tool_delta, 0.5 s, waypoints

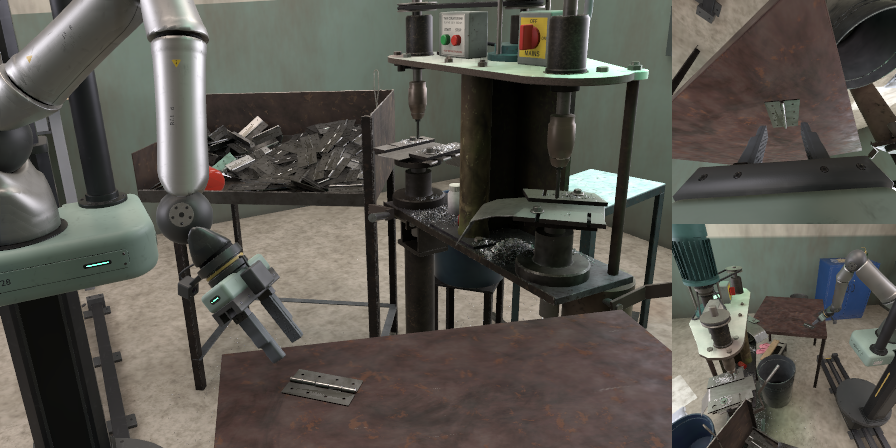R -96 447 766, 57 79 -23, 37 0 93, 47. Base. Camera 1190, -2 34 94, 100 5 0

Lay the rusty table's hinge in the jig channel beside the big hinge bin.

R501501514500500500483
